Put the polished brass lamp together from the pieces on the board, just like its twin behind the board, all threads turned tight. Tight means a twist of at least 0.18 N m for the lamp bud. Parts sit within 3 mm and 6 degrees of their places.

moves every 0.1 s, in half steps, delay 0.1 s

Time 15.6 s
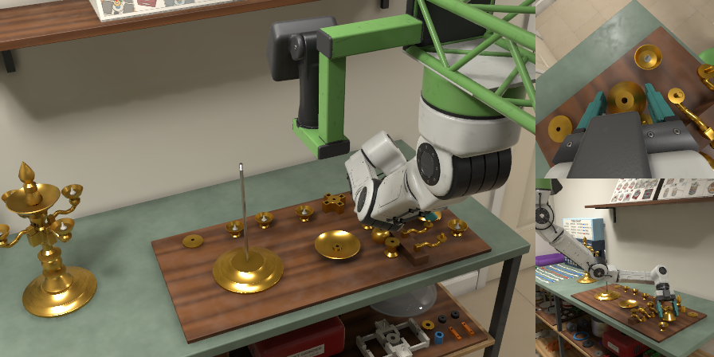C533 R602746591561579492487500401070e554689515

R558458525500484500500
R563448530500480500500
R536438524500476500500
R495432515501474497500
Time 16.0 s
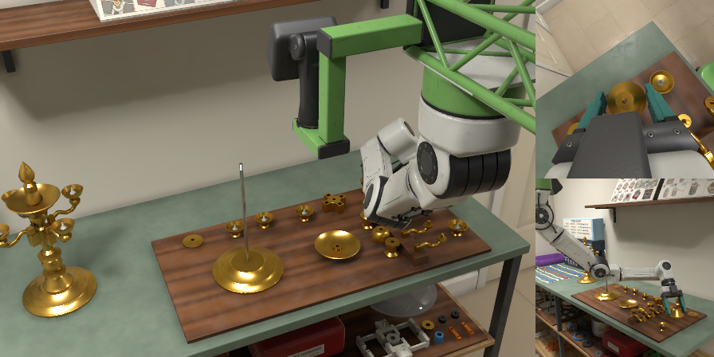C533 R614737597561579500500500400070e558688516

R450426504501472497500
R420420495500470500500
R401422487500472500500
R393428484499474498500
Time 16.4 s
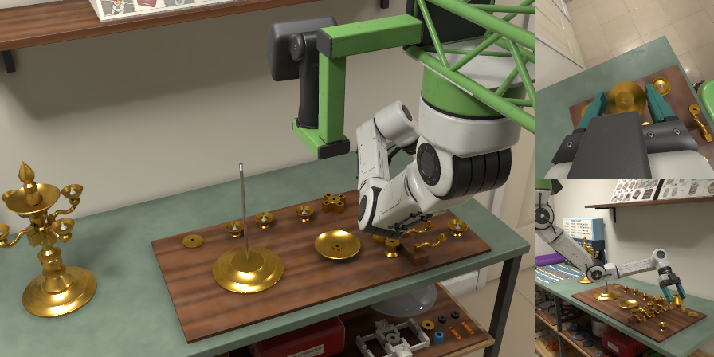C533 R602721597560579514521500402070e550693509

R389432484497476499500
R388434482498478501500
R387438480500480500500
R385440479500480500500
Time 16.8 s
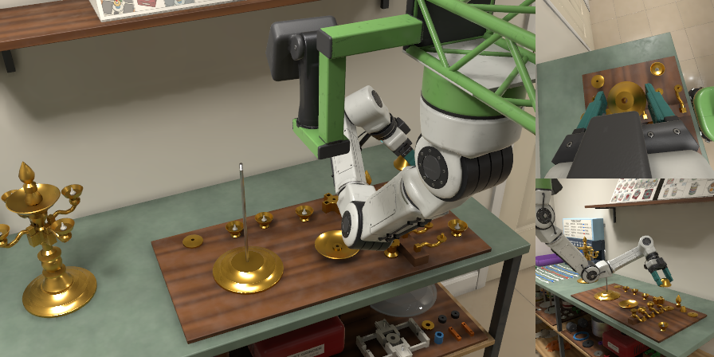C533 R579707593557579524538500408070e541694503

R385442479500480500500
R385442479500480500500
R386442476500480500500
R385442474500480500500e435476484
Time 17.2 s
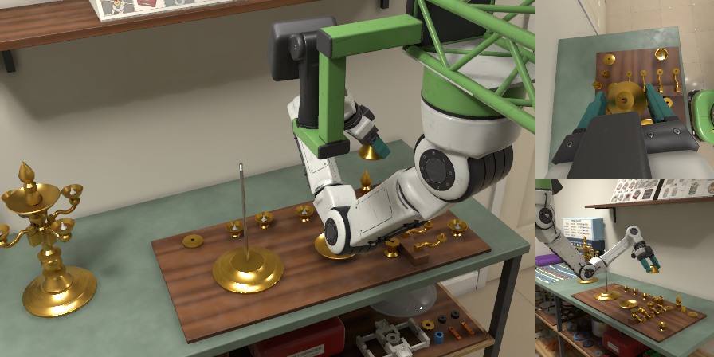C533 R555695589553578532552500415070e532693500

R384442473500480500500e412466472
R383444469498480501500e399456462
R386446466500482500500e400450453
R388448460500482500500e406448446
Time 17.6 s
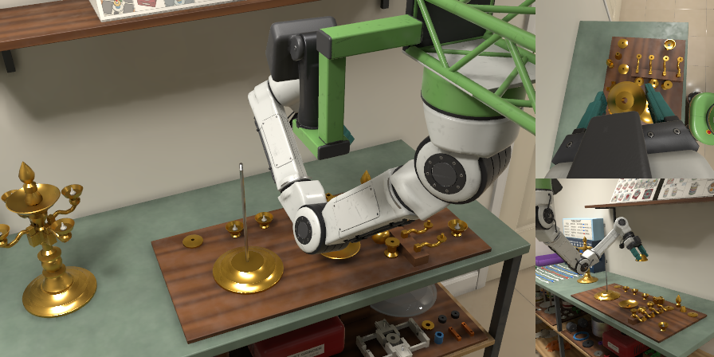C533 R530683583547579540564500423070e513684492

R387450454500484500500e415448442
R390452449500484500500e424448438
R395458440499486498500e437456433
R401464429500488500500e445460426
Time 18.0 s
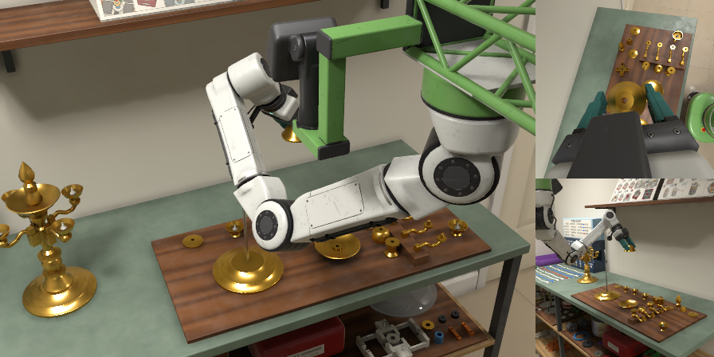C533 R507673573542579545573500432070e497674479

R409472417500492500500e450464412
R417480407500494500500e463472411
R429488415e472476418
R445492432500498500500e482482436
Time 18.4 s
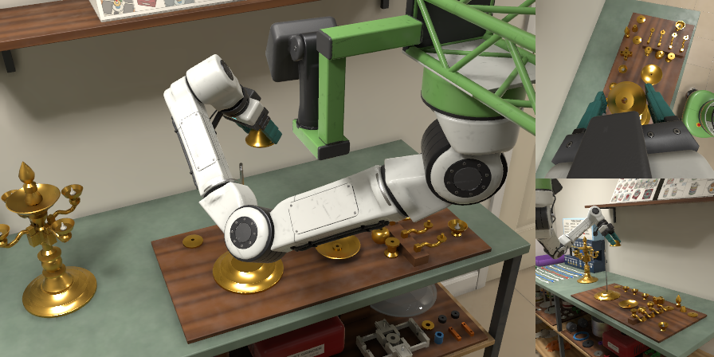C533 R488668555540578548577500436070e488668461

R464496456e492492460
R482500477
R494502490
hold
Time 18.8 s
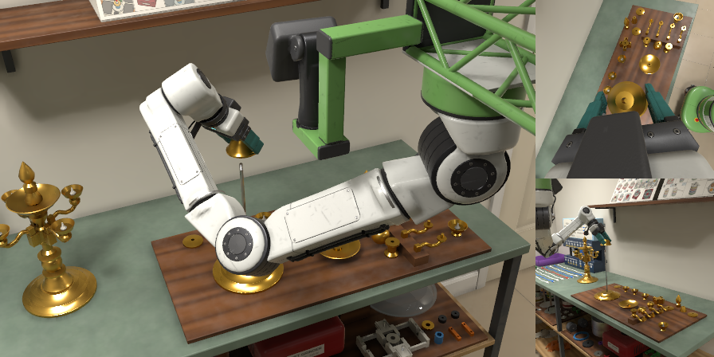C533 R481668547539579548578500437070e487667456

hold
hold
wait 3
R500500500
R500504500
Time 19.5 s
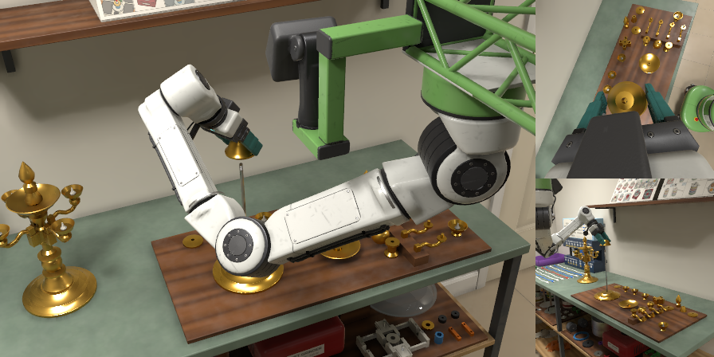C533 R481669547539579548578500437070e487667456

R499508498
R499510498
R499510498
R501508497
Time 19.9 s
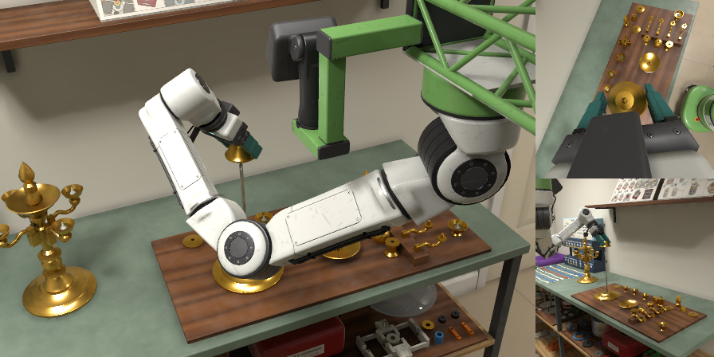C533 R481671547539579548578500437070e488668455

R501508497
R499508498
R500510500
R499510498
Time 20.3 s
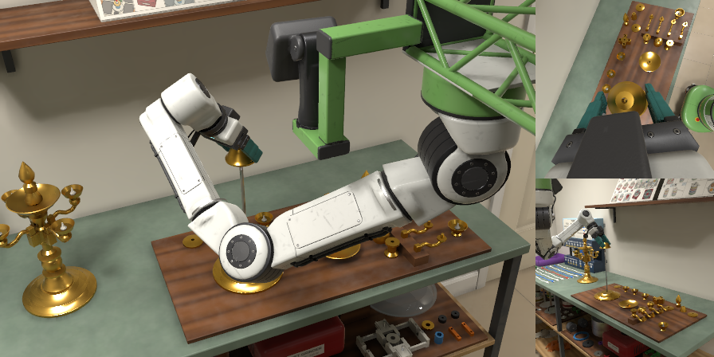C533 R481673546539579548578500437070e489670455

R499510498
R499510498
R500510500
R500508500
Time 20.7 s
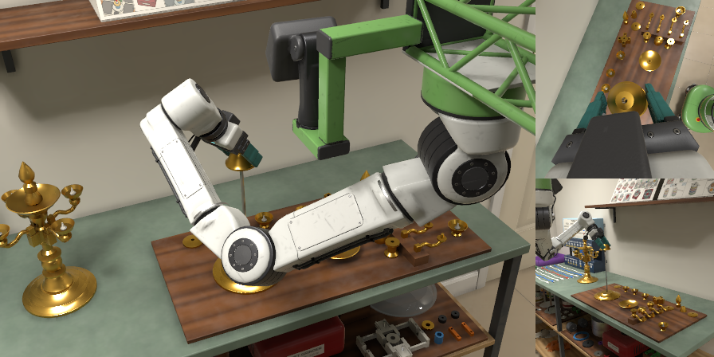C533 R481676546539579548577500437070e490671455

R500512500
R500516500
R501516497
R500498500500500500500
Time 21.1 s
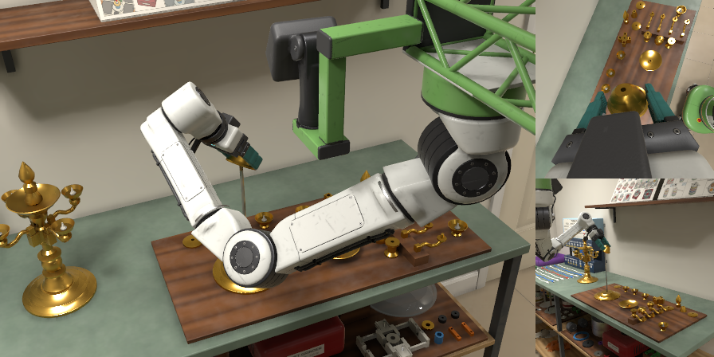C533 R481677546539578549578500437070e490672454

hold
hold
hold
hold
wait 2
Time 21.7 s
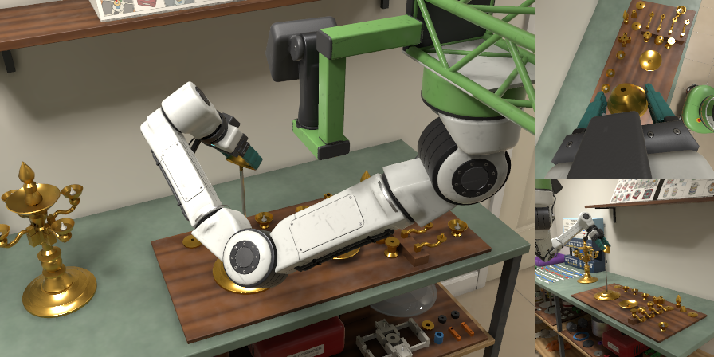C533 R481677546539578548577500437070e490672454

hold
R501498502498500501500
R498498501
R496500500
R494500496
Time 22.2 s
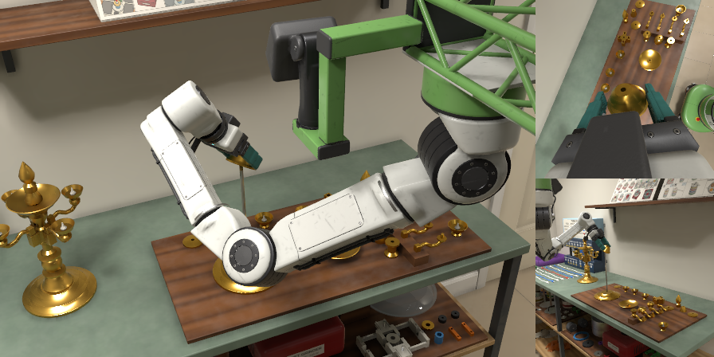C533 R481677546540579547577499437070e490671455

R496500495501498502500
R500500494
R502500495
R504500498
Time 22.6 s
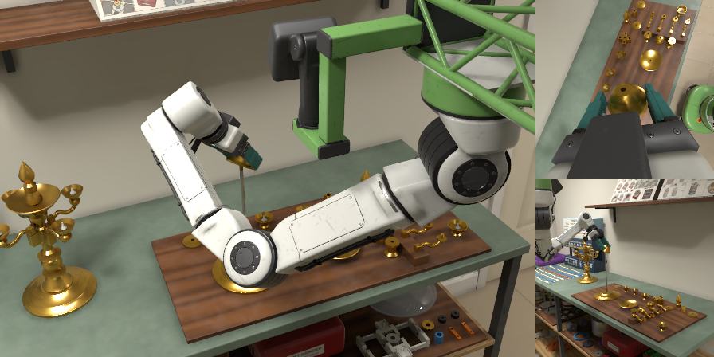C533 R481677546538579549578501437070e490672454

R503500501
R500502500
R497504497
hold
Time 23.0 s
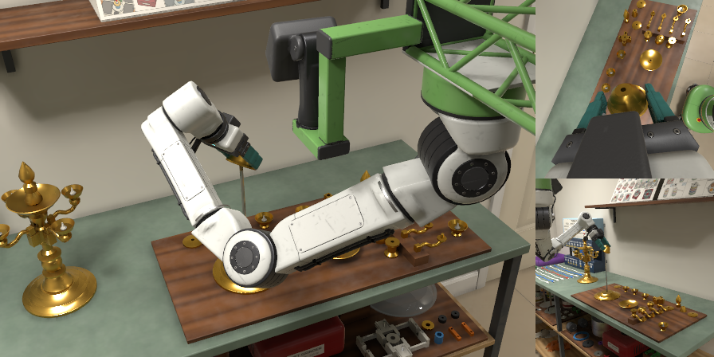C533 R481677546539579548578500437070e490672454

hold
R497502497
R495498498
R496498495
R498500494
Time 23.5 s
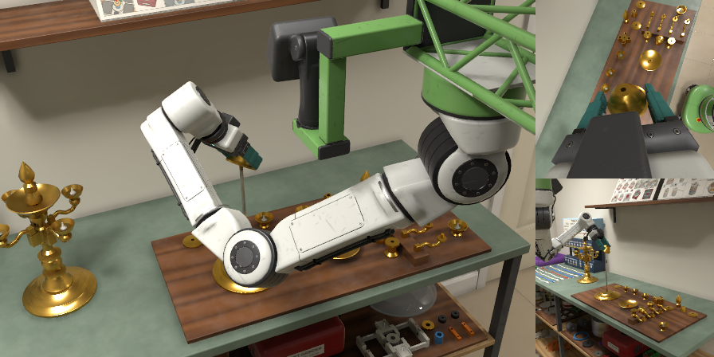C533 R481677546539579548578500437070e490672455

R500500496
R503500497
R502500499
hold
R498500501
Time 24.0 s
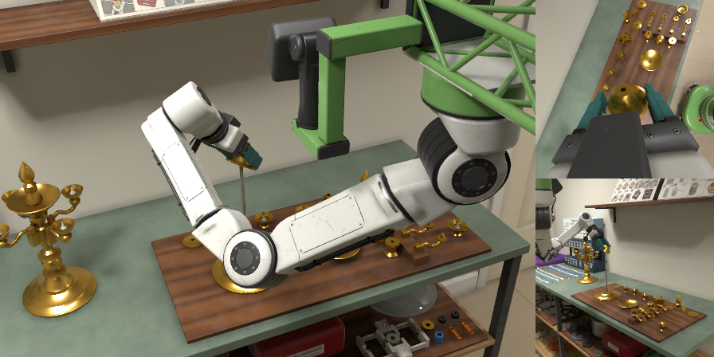C533 R481677546538579548578500437070e490672454

R496500502
R495500498
hold
R497502497
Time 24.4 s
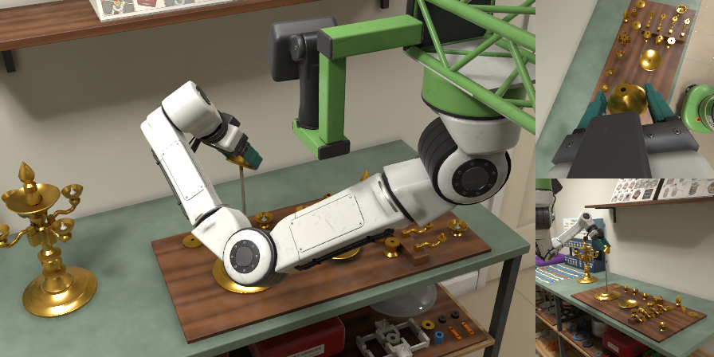C533 R481677546539579548578500437070e490672455

R499504498
hold
hold
R500502496
R502498495
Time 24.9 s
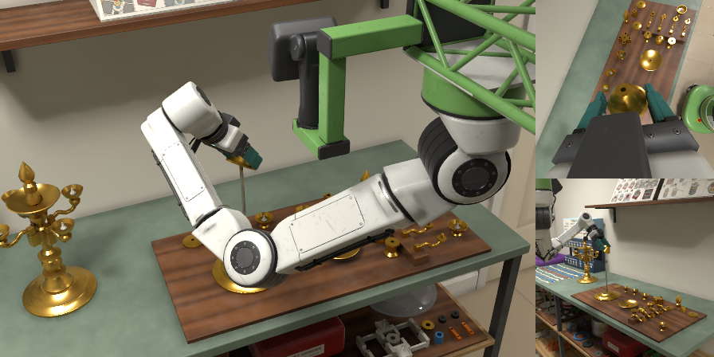C533 R481677546539579548578500437070e490672454

R503498497
R503500501
R499500503
R496500502
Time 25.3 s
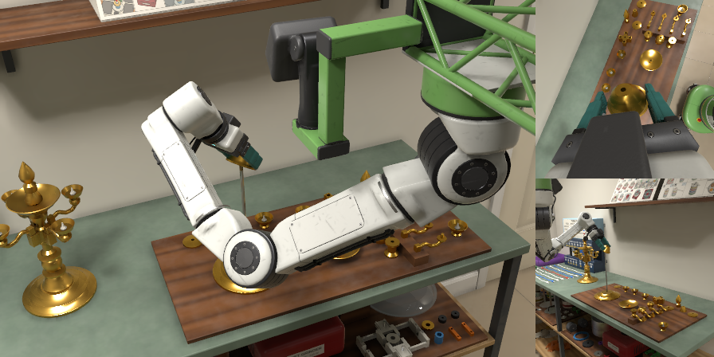C533 R481677546539579548578500437070e490672455

R494500500
R492500497
R496500495
R497500493
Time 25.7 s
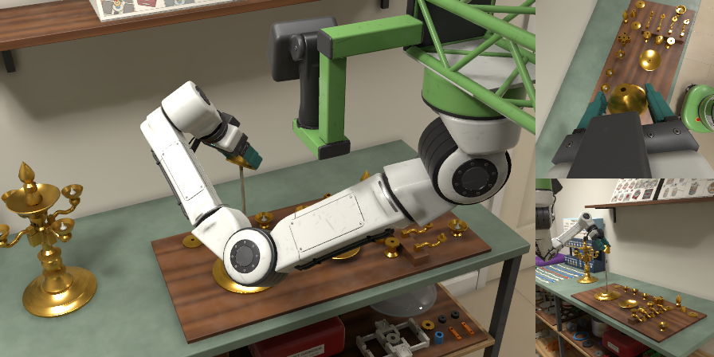C533 R481677546539579548578500437070e490672455

R501500493
R502500495
R501502497
R499504498
hold
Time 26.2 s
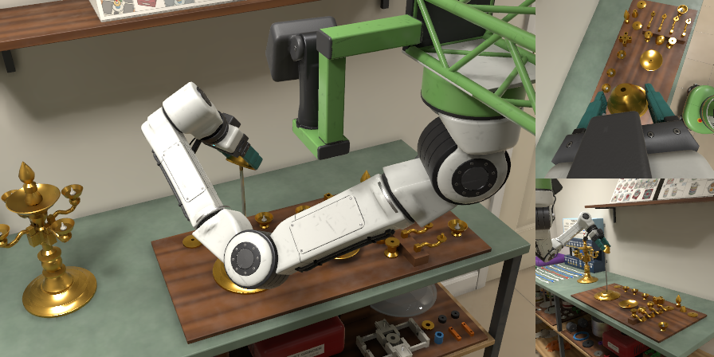C533 R481677546539579548578500437070e490672455

hold
R497502499
R498498501
R496498500
R495500498
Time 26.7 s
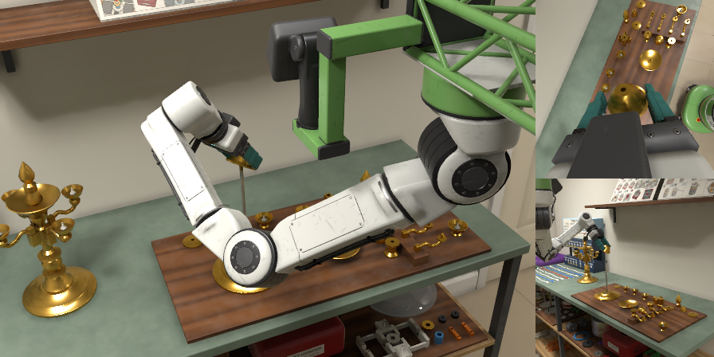C533 R481677546539579548578499437070e490672455

R496500495
R498500494
hold
R500500496
R501500497
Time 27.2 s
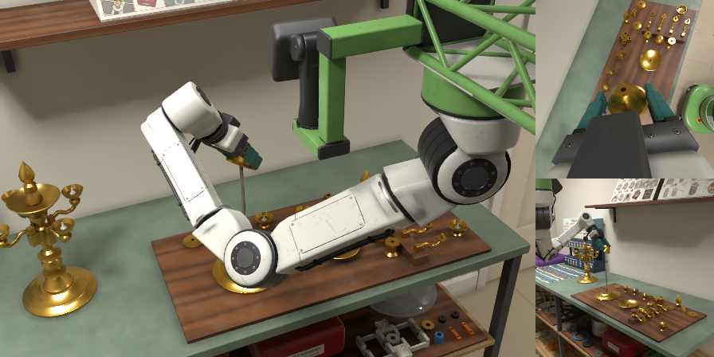C533 R481677546539579548578500437070e490672455

R502500499
R500500500
R498500501
R497502499
R497504497
hold
R499506498
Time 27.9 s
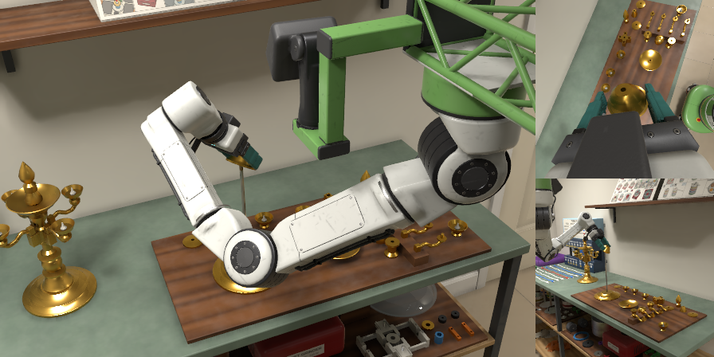C533 R481677546539579548578500437070e490672455

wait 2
R496502495
R495498493
R499498492
R502500495
R503500497
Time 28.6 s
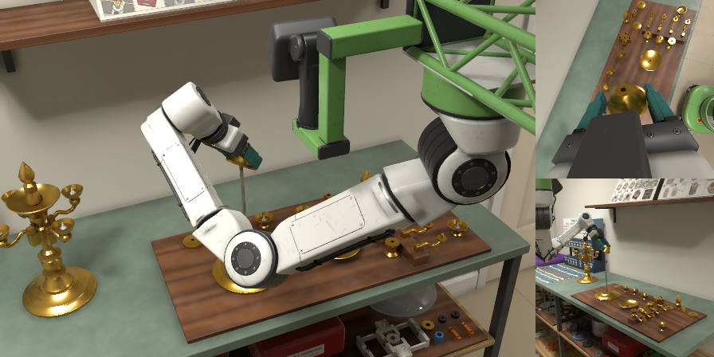C533 R481677546539578549578501437070e491673455

R504500500
R501500502
R497500503
R494500502
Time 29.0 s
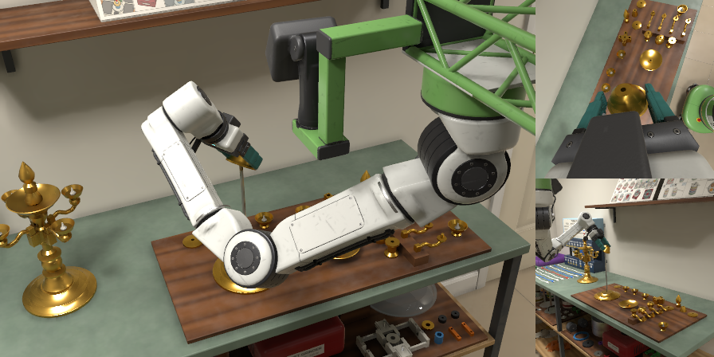C533 R481677546539579548578500437070e490672455

R493500499
R494500496
R495500493
R498502496
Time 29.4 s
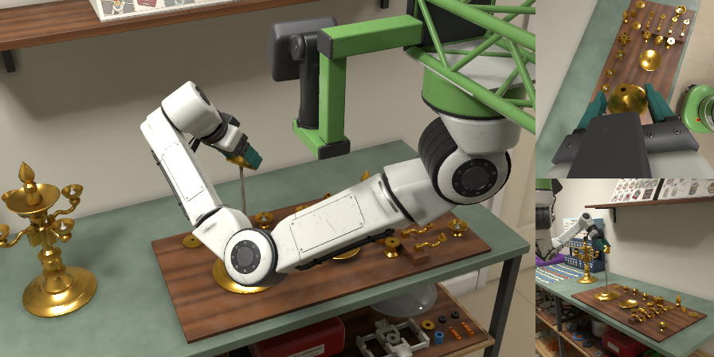C533 R481677546539579548578500437070e491672455

R499504498
R499506498e498496494
hold
hold
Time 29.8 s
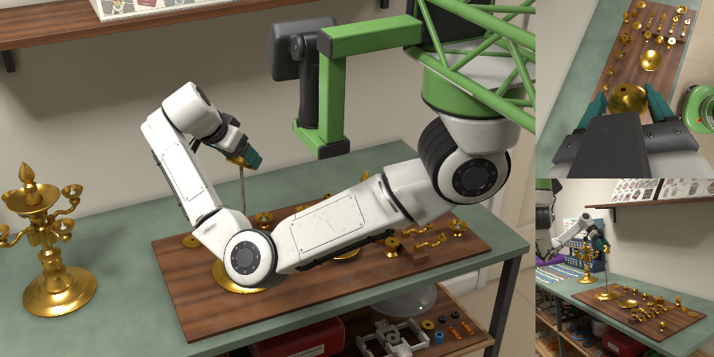C533 R481677546539578548578500437070e490672454

hold
R501502497
R504498498
R503498501
R499500503
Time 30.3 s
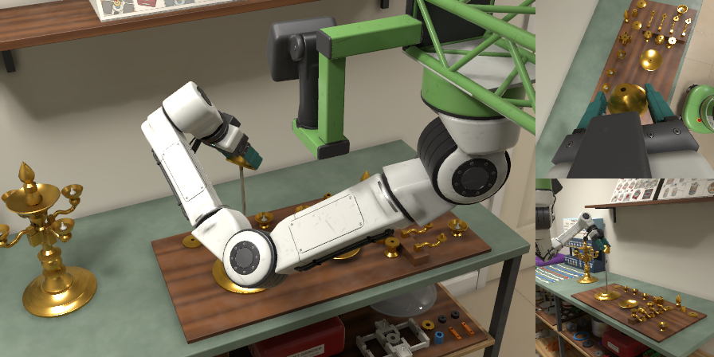C533 R481677546538579548578500437070e490672454

R496500502
R493500499
R494500496
R496500495
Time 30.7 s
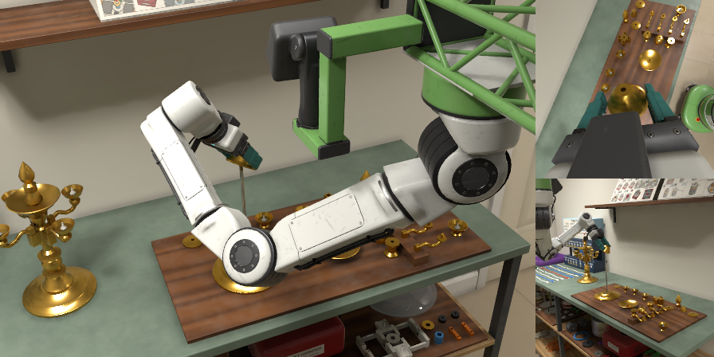C533 R481677546539579548578499437070e490672455

R500500494
R502500495
R503500497
R504500498
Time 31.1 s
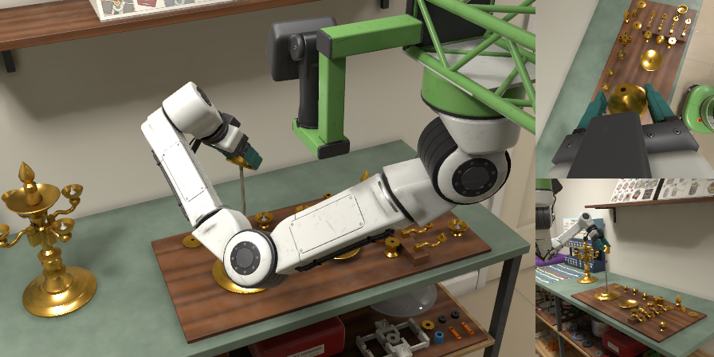C533 R481677546538579548578500437070e490672454

R501502497
R499504498
R497506497
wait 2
R499502498501500497500
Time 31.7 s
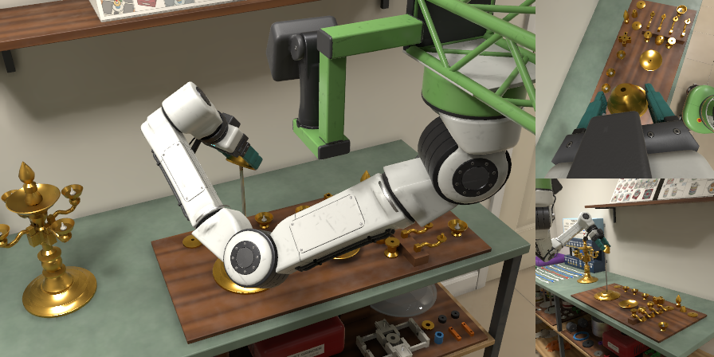C533 R481677546539578548578500437070e490672454

R499498498505500496500
R499496498510498492500
R498496496513498490500
R497496497516500487500
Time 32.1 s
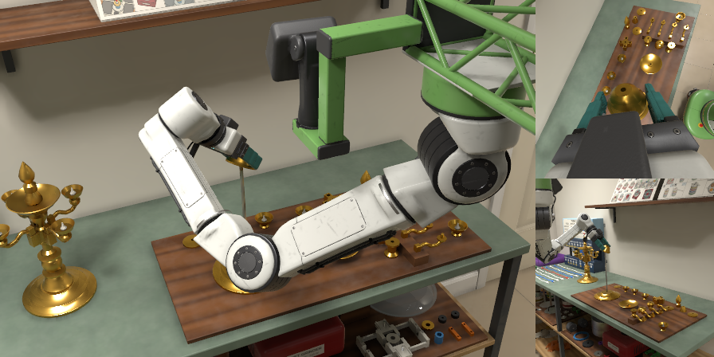C533 R480677546543573553578500438070e492675453

R497496497520500485500
R497494497522500484500
R498494496523500482500
R498494496523500482500
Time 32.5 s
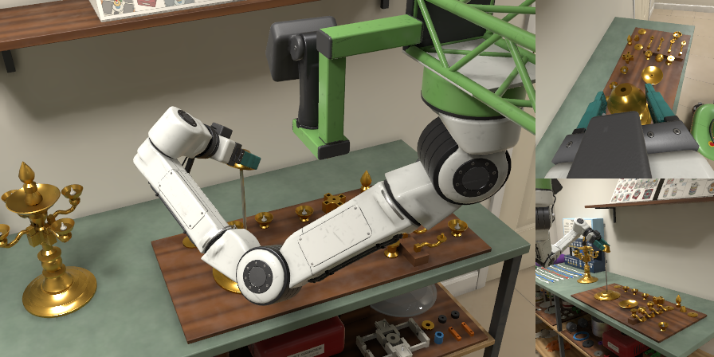C533 R480676546551558563578500437070e497681453

R498496496523500482500
R498496496521500483500
R499496498520500485500
R499496498518500486500
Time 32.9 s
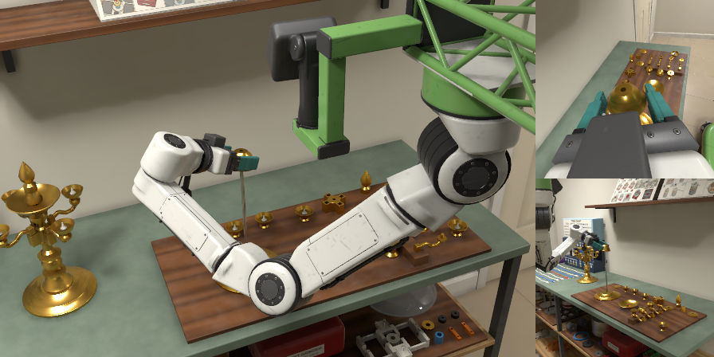C533 R480675545557541571578500437070e501686453

R499498498516500487500
R499498498511500491500
R499498498507500495500
hold
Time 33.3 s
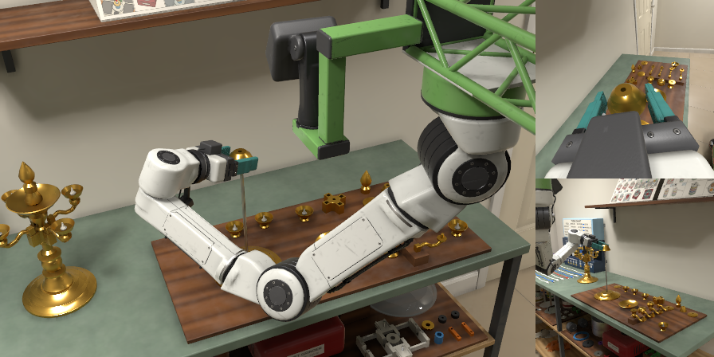C533 R479675545560531574578500437070e504689454

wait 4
R502498499
hold
R502500499
hold
hold
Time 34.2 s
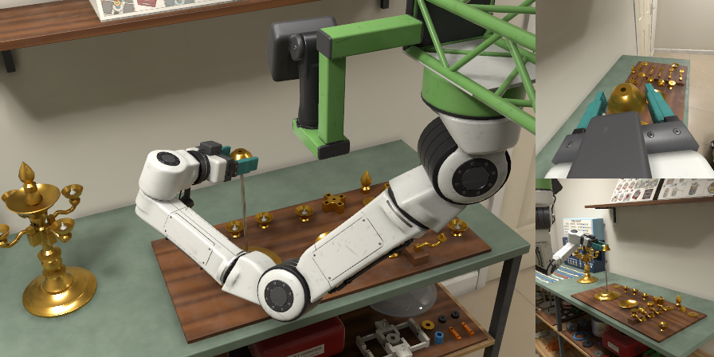C533 R480676545560531574578500437070e504689454

hold
R500500500
R500504500
R502508499
R502510499
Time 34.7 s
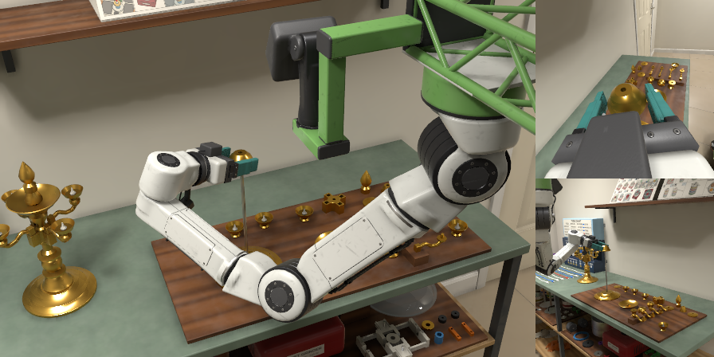C533 R480677545560531574578500437070e504689454

R500510500e501502493
R500510500
R500510500
R502508499
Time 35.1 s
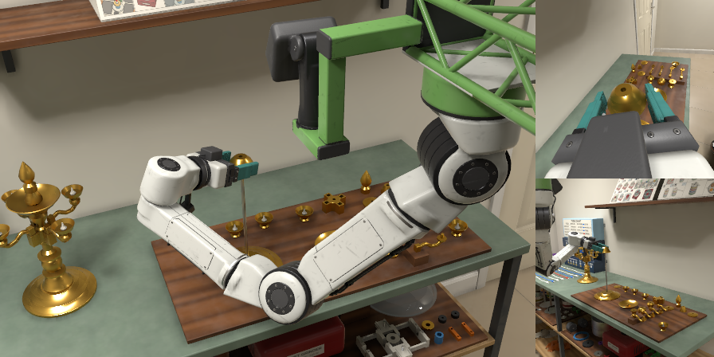C533 R480679545560531574578499437070e505690453

hold
hold
R502524499
R502550499500500500500
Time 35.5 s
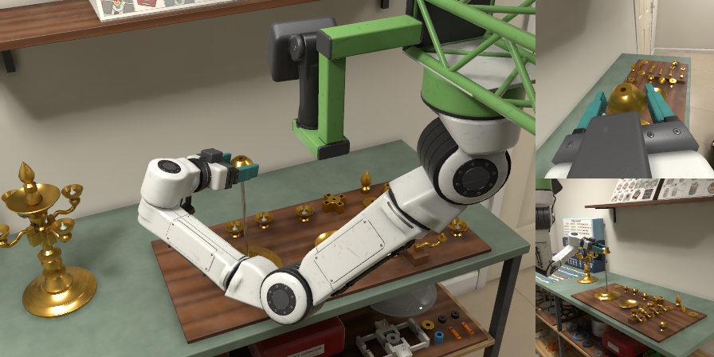C533 R480682545560531574578500437070e506691453

R503572501493500505500
R503578501485500511500
R503584501479500517500
R503586503476500521500e501500491
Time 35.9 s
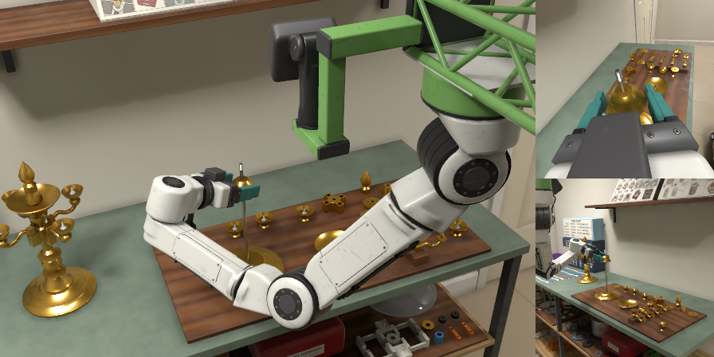C533 R480698545557541571578500438070e508693452

R503586503473500522500
R503584501471500523500
R503584501471500523500
R503584501471500523500
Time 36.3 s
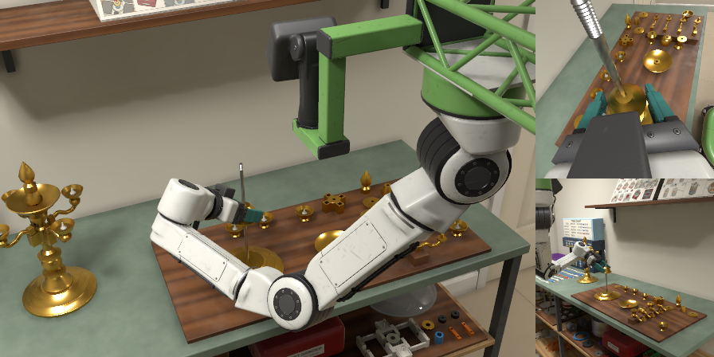C533 R480716546548564560578500438070e509693452

R503582501474500520500
R503580501479500517500
R502580499486500512500e506506504
R502576499492500506500e506506504
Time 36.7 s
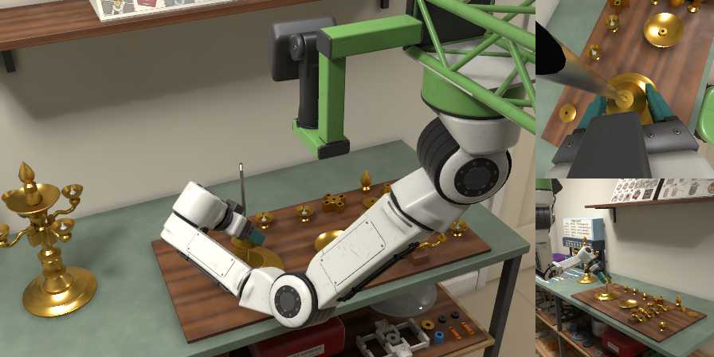C533 R480734546539578549578500438070e510694453

R502564499
R502548499
R502532499
R502520499
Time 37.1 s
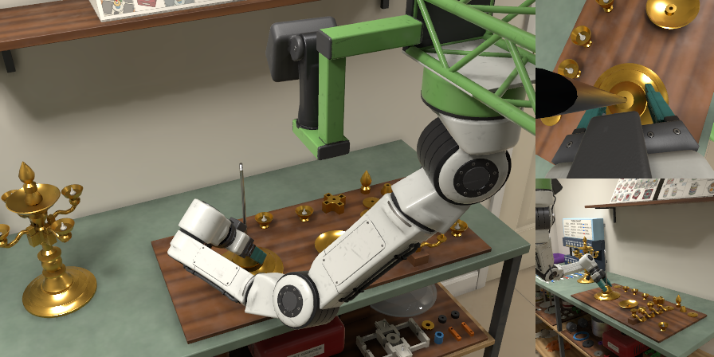C533 R480745546538579548578500438070e511695454

hold
R499502498
hold
hold
R500498500500500500500
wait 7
R500500500500500500512
hold
hold
